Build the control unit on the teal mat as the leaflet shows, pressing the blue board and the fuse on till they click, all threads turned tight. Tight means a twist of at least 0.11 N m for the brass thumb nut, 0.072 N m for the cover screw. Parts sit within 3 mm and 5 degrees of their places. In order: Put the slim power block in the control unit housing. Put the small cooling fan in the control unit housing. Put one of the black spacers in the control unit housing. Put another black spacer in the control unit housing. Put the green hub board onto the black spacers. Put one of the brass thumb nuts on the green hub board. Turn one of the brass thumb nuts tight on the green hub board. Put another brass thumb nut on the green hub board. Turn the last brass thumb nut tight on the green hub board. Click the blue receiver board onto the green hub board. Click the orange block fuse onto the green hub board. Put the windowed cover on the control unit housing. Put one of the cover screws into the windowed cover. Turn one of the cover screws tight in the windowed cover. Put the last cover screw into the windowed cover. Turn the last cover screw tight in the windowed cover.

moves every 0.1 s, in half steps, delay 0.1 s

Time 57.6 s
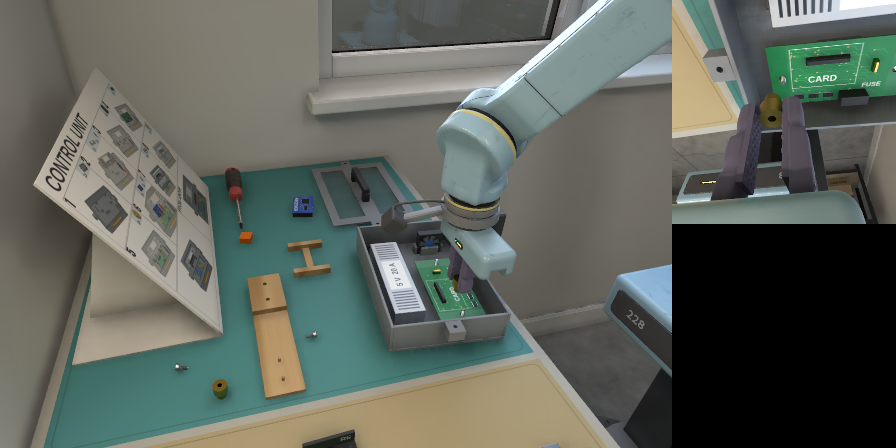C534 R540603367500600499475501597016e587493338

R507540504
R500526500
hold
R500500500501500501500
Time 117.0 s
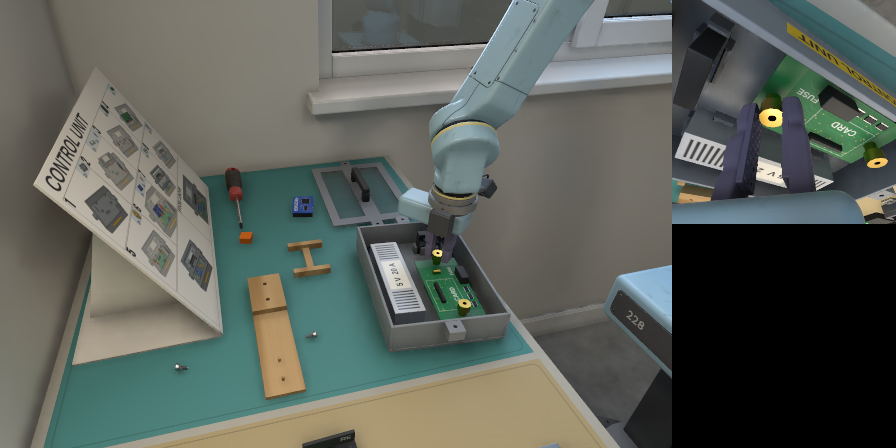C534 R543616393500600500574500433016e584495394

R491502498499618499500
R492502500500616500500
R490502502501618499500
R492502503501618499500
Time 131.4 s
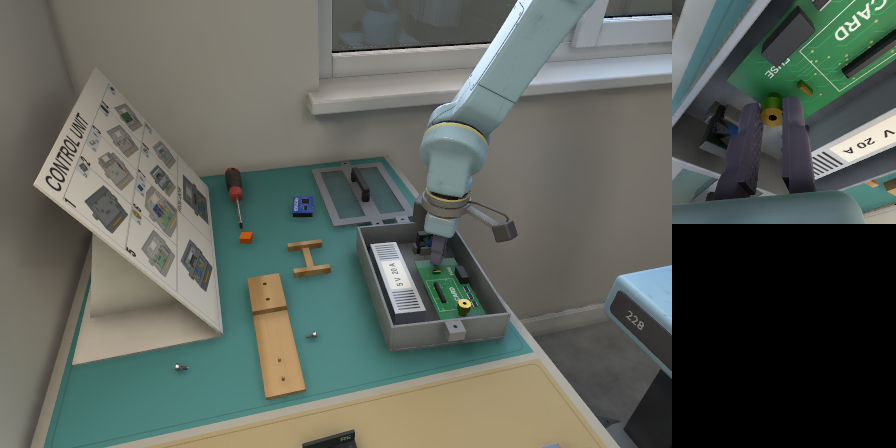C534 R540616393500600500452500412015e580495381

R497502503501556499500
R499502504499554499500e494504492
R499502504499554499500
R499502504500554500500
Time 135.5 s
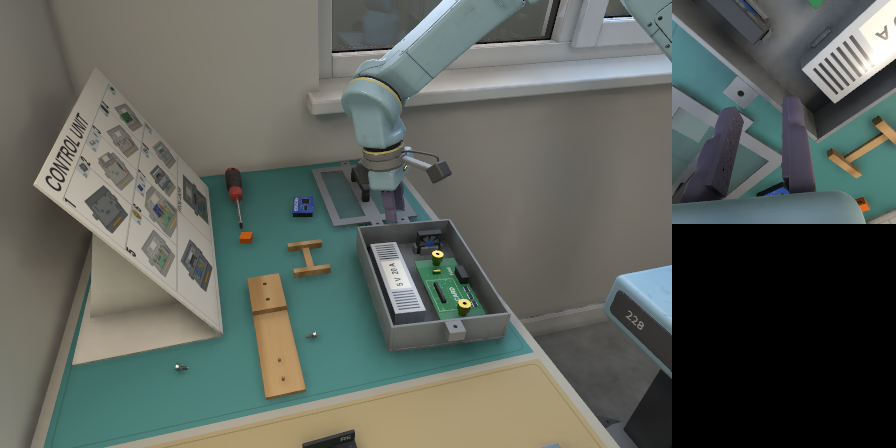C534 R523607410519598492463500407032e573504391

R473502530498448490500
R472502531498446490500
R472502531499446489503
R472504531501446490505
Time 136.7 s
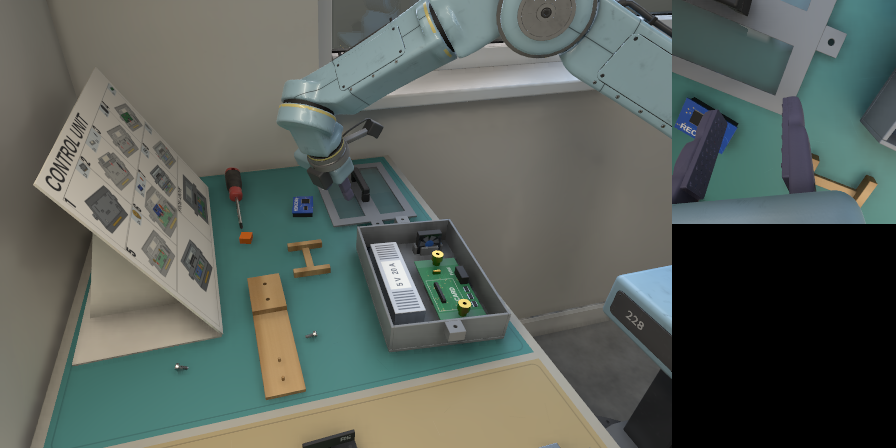C534 R505608431529590533575500433047e559524393

R468502533510446495500
R468502533511446497500
R468502533511448497500
R468506530510448498504
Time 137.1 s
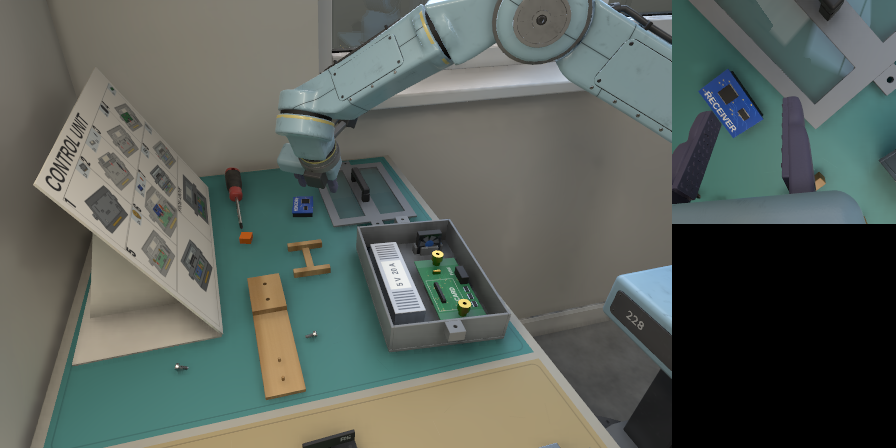C534 R499608437518586547593500464050e558526393

R470514527508454500500
R474524523508462500500
R482536514506474500500
R492540506501488501500
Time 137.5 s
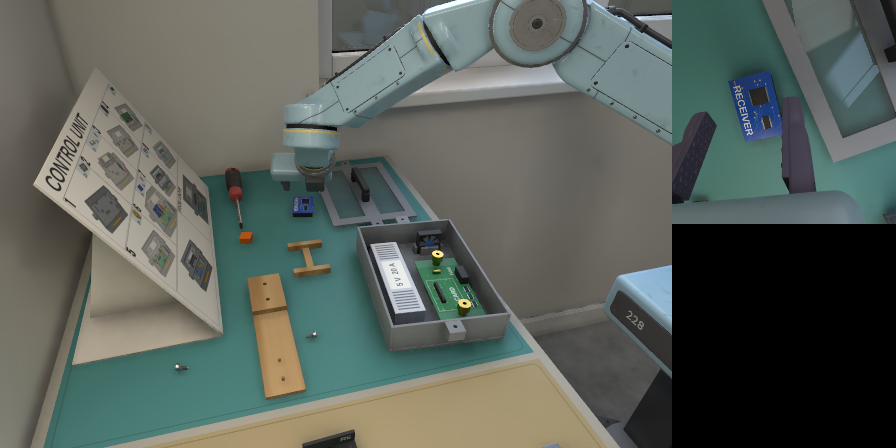C534 R492612444501582557600499500054e557527394

R499526501
R500510500
R500500500501500501500
hold
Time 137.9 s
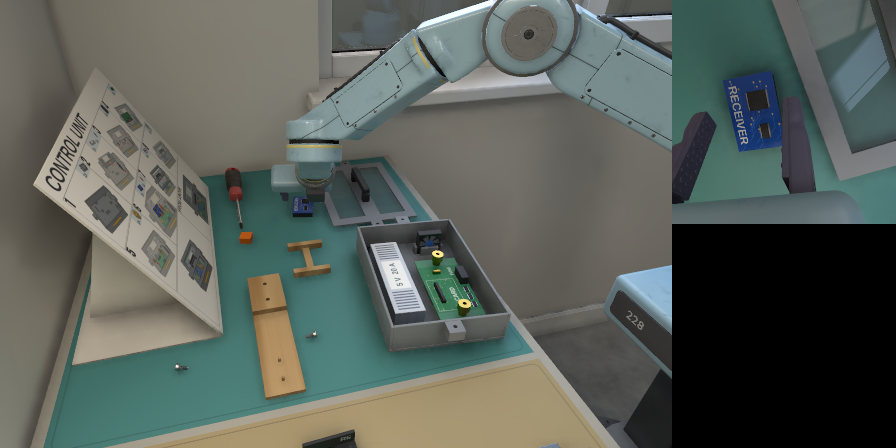C534 R491617444498582557600500503054e556530395

hold
R496510502
R493522502e494520510
R493524502
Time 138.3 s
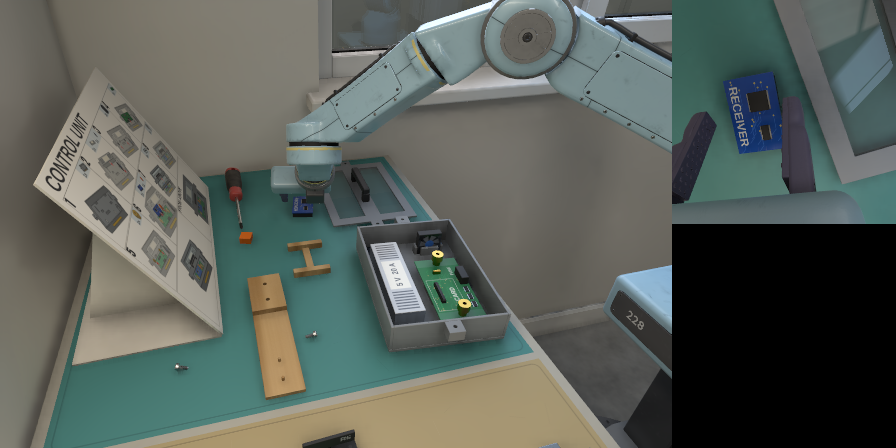C534 R491619444498582558600500503054e556530395

R496518502
R497510500
hold
hold
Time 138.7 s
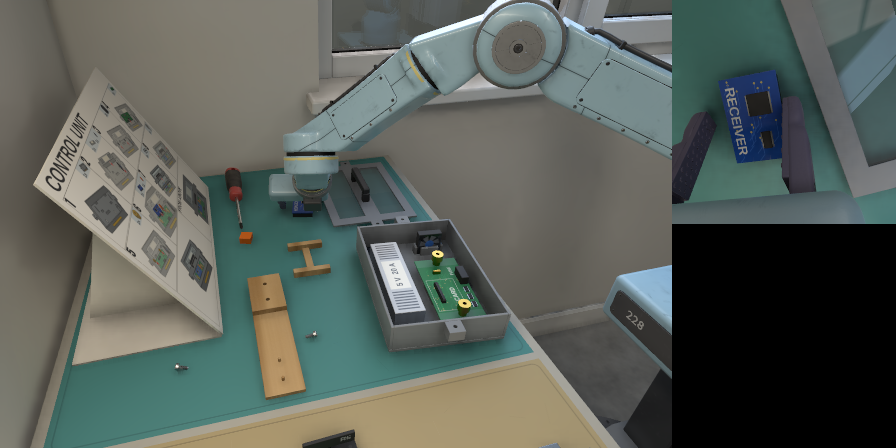C534 R490622444498582558600500503054e555534396

R501500499500498500460
R500500500500500500460
R500500500500500500460
R500502500500500500460
hold
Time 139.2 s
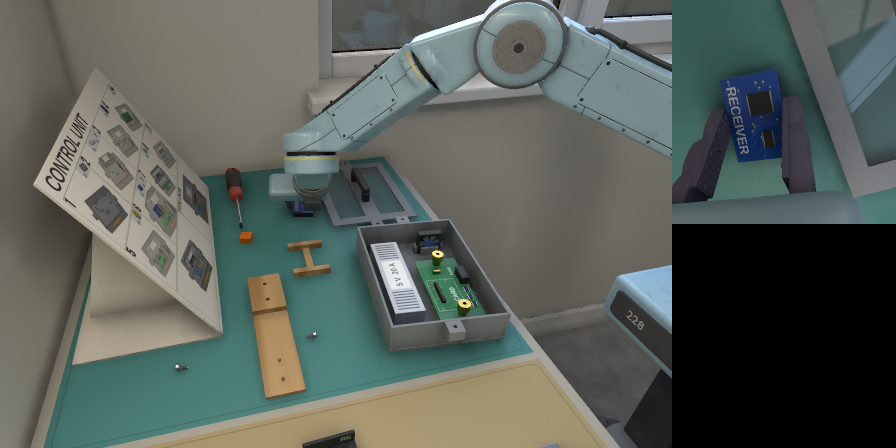C534 R490622444498582558600500503039e555534396

hold
hold
hold
R501476499499502499500
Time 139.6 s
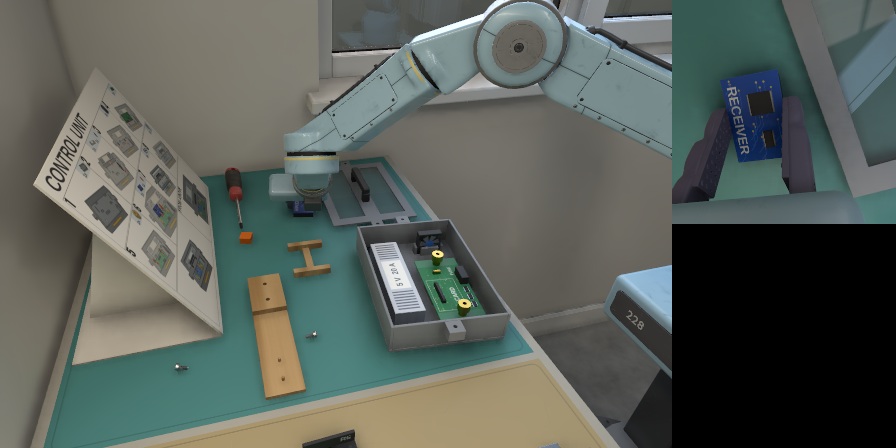C534 R490622444498582558600500503038e555534396

R504450496499506499500
R513440485500520500500
R523452475500536500500
R528468466501546499500
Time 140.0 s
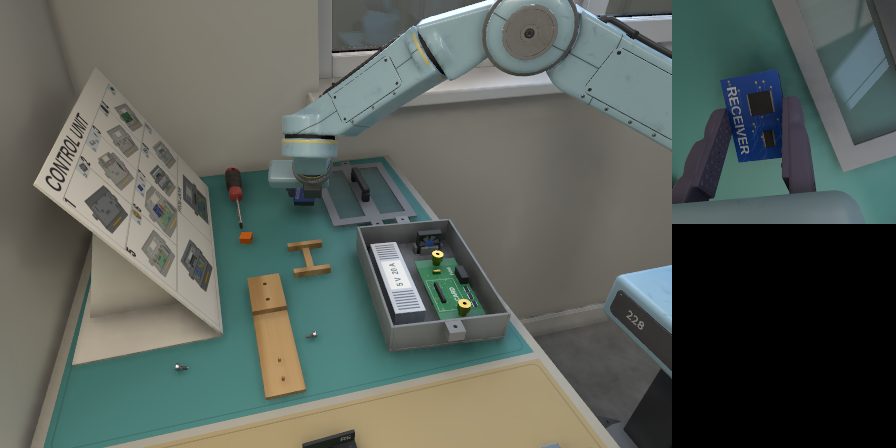C534 R491614443502582557600500496038e556529394

R535482461501552499500
R537494458501554499500
R534496458500556500500
R533496457499554499500
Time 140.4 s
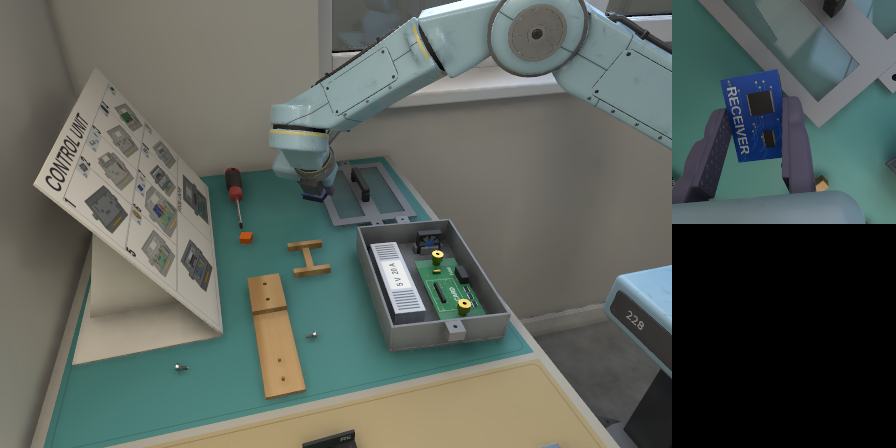C534 R498609435523582553592500460038e555528388

R536496457500556497500
R534496458501554499500
R533496457500554500500
R533494457500556500500
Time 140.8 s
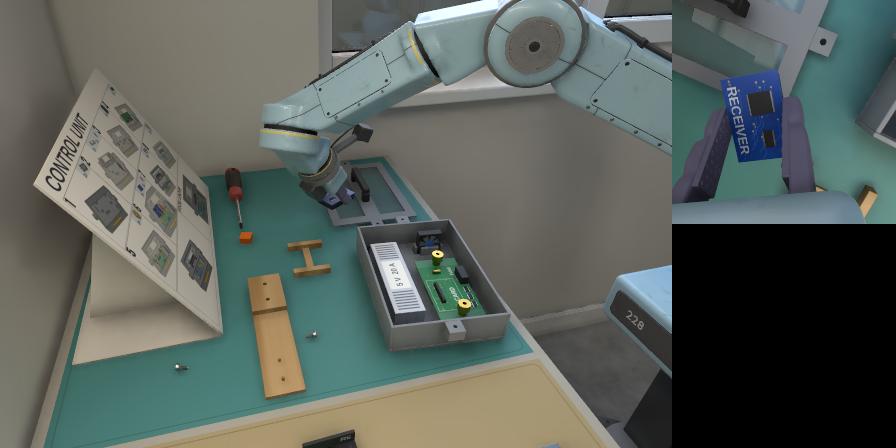C534 R506608426542582539568500427038e554530385

R531496456499554499500
R531496456499554499500
R531494456500556500500
R531494456500556500500
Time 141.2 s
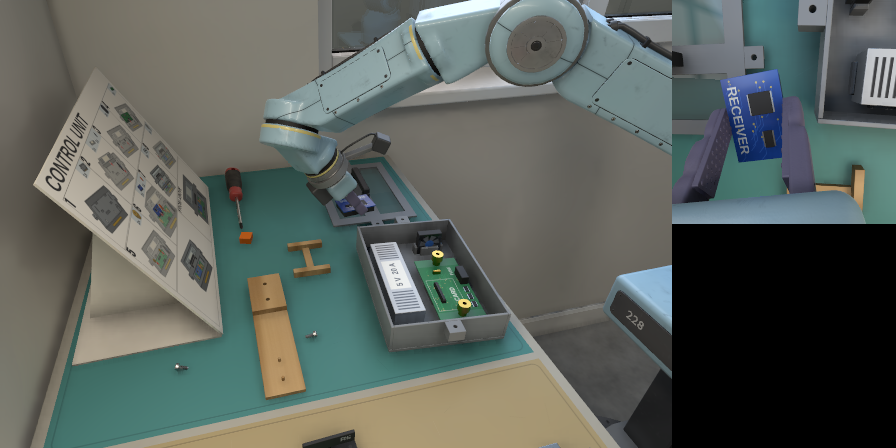C534 R512607417553582521537500407038e554528385

R530496454500554497500
R529496456500554497500e515478510
R529496456500554500500
R529496456500554500500
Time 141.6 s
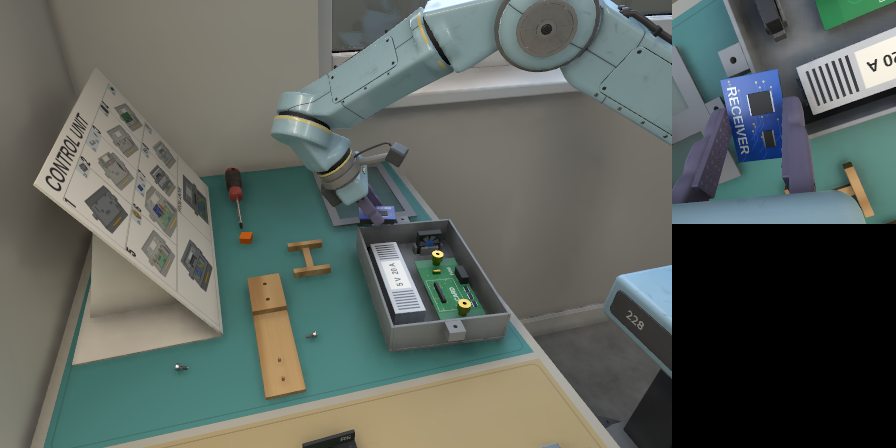C534 R518606407558582498496500400038e556524386

R527494454500554500500
R526494456500554500500
R527494457500554500500
R526496456500554500500
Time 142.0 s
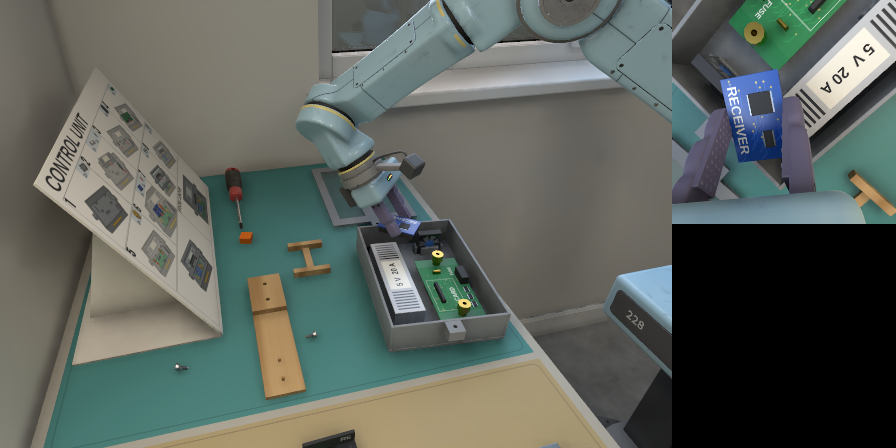C534 R525605397552582475456500410038e561517386

R526494456500554500500
R523494459500554500500
R524496457500554500500
R523498459500554500500
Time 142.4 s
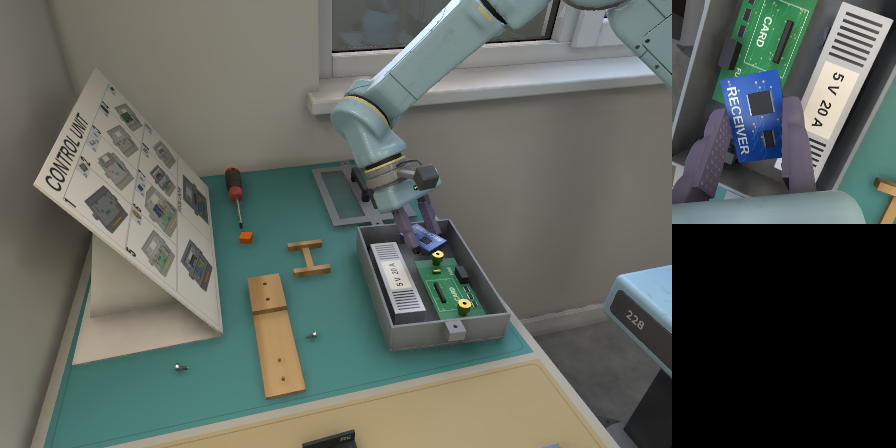C534 R531604387535582455420500439038e567508384

R522500460499552499500
R521512465499546499500
R517526472500538500500
R509538484500524500500
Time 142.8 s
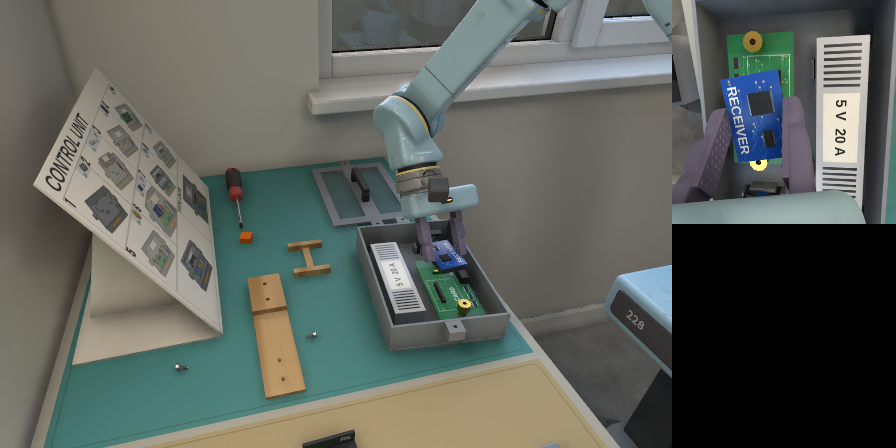C534 R535604379518582445405500470038e573501380

R504542493500510500500
R501528499
hold
hold
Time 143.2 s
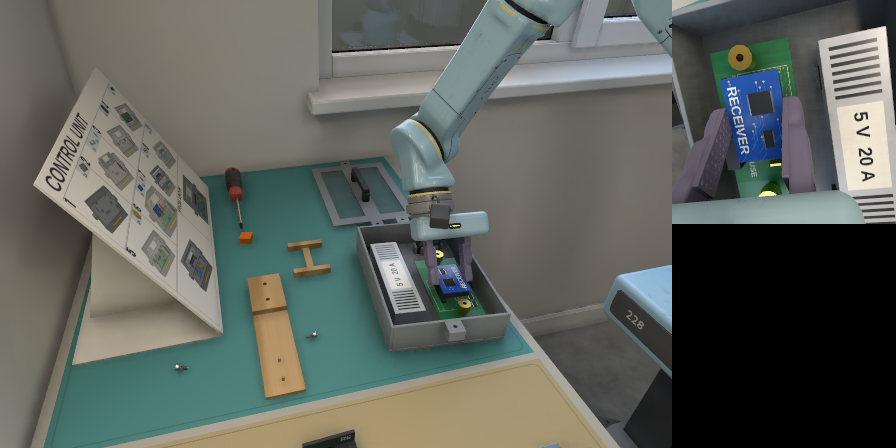C534 R537613376509582443401500485038e570504380

hold
hold
R499500499
R499502499501500501500
R499504499
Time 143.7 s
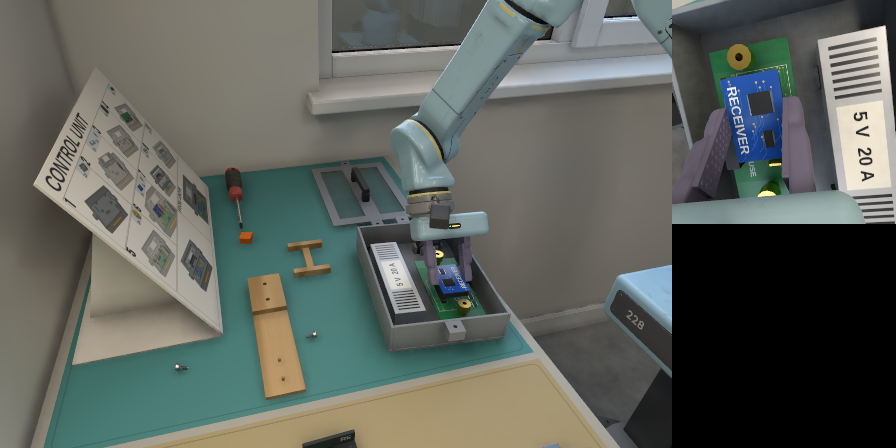C534 R537613376509582443401500485038e570504380

hold
R500506500
R500508500
R500510500
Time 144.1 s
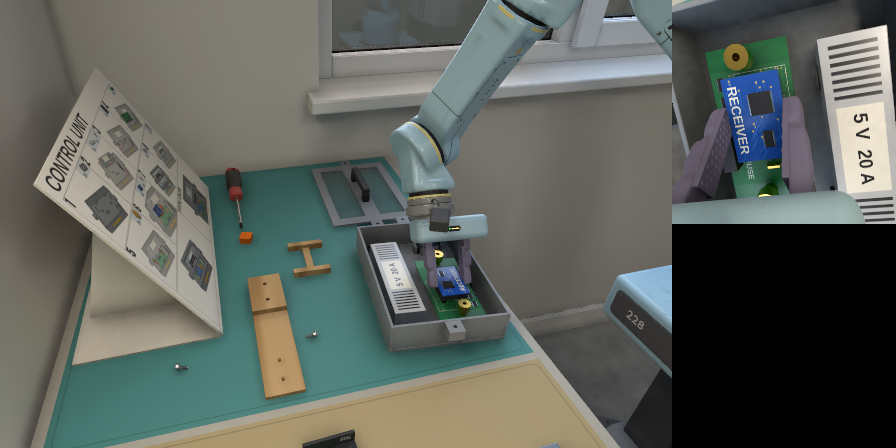C534 R537614376509582444401500485038e570504380

R500508500
R500508500
R500508500
R500510500
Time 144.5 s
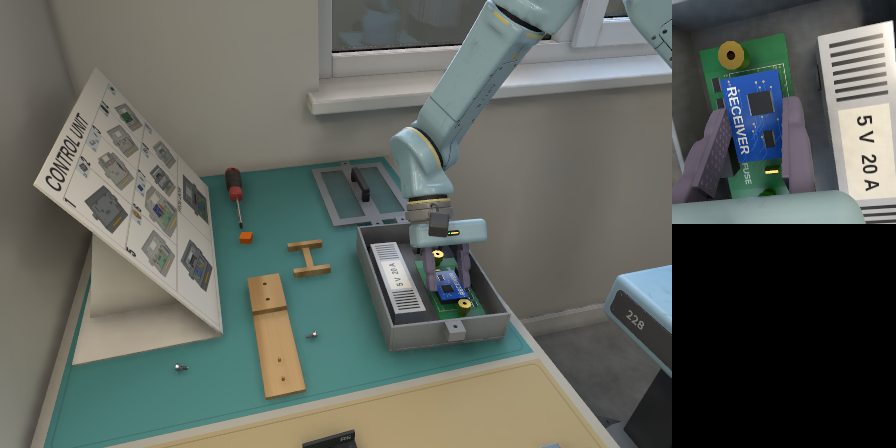C534 R537616376508582443401500485038e569505381

R500510500500500500500
hold
hold
R500508500
R500510500
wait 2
R500512500
R500514500
R500516500
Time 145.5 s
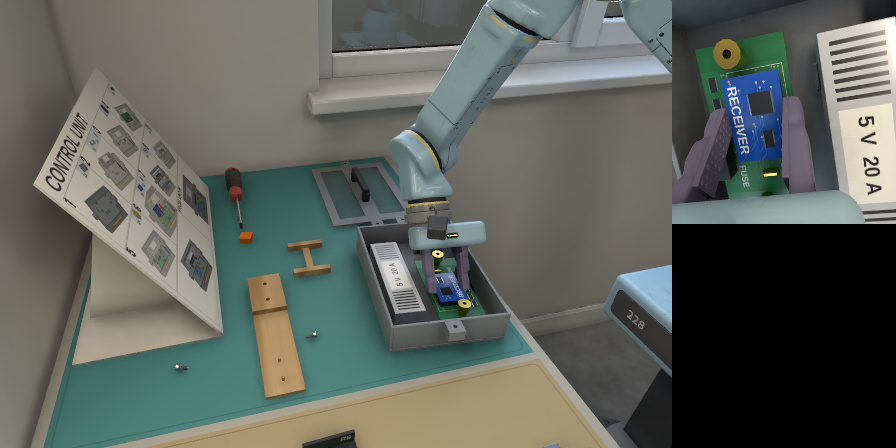C534 R537617376509582443401500485038e568506381

hold
hold
R500518500
R500520500
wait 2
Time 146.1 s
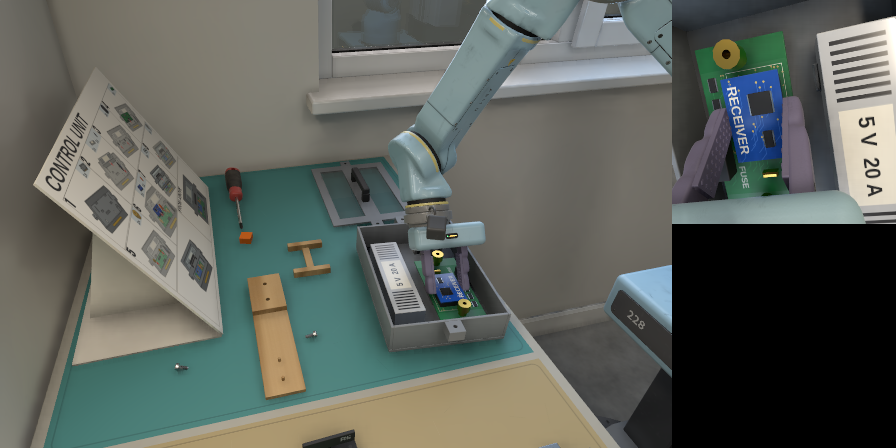C534 R537617375509582443401500485038e568507381

R501514501
R501508501
R501504501
R501500501
R501498501
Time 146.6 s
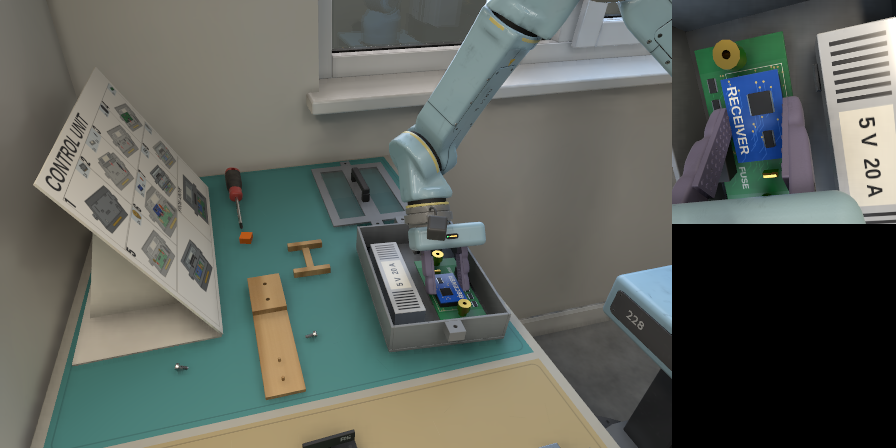C534 R537617375509582443401500485038e568506381

hold
hold
R500500500500500500500
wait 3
R500500500500500500510
R500500500500500500506
hold
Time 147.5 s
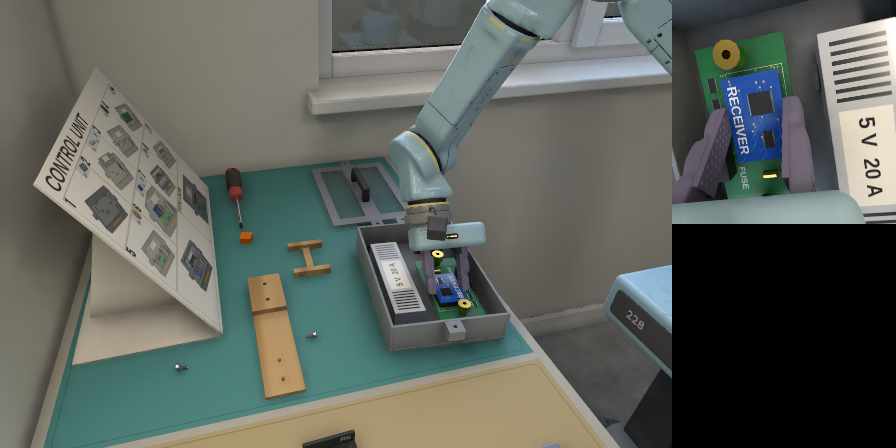C534 R537617375509582443401500485038e568506381

hold
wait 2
R500498500
R500494500501500501500
R499474501
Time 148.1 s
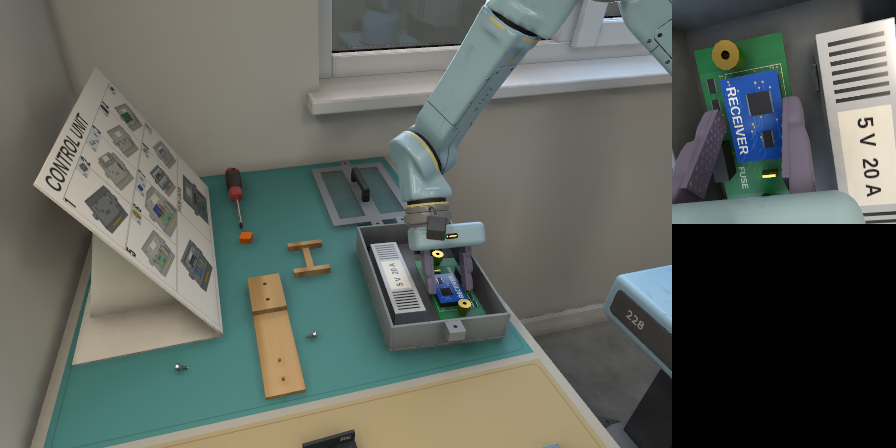C534 R536617375509582443401500485045e568506381

R495454503500504500500
R479450511497514500500
R461464519494524500500
R445482529490536499500
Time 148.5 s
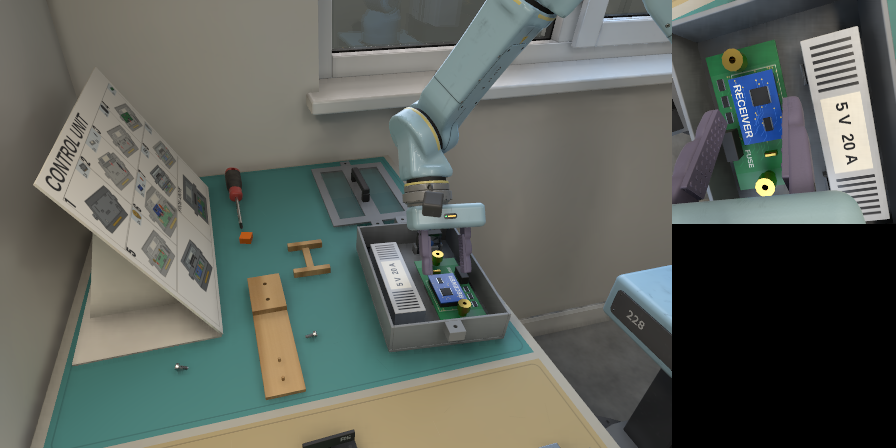C534 R533608377504581442400499492045e572502380

R431494535489544501500
R424502540489550501500
R423504541489552503497
R422504543489552503500
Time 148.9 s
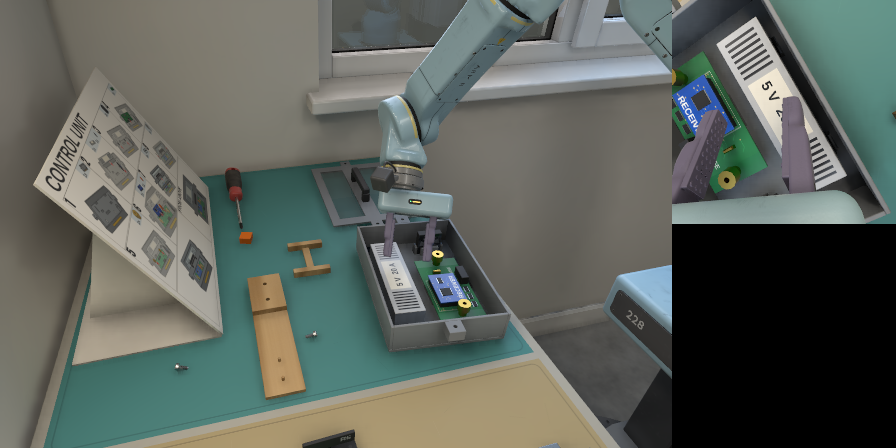C534 R519607385484576438403500526045e570505384

R420504544489552506496
R420504544491552508500
R421504547491552508500
R418502547491554508500
